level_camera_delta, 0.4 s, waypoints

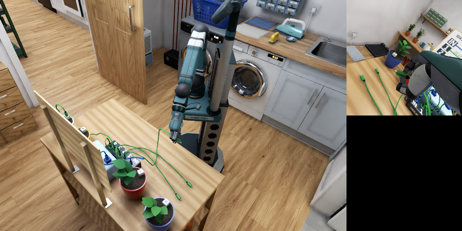R 47 822 699, 1 96 -27, -38 -25 -89, 3, tips 18 34 105, 19 59 108, 7 45 63. Base. Camera 1038, 3 69 73, 100 -4 0

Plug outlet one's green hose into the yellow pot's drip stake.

R360456540513496536497t500505497i500493496m500499501
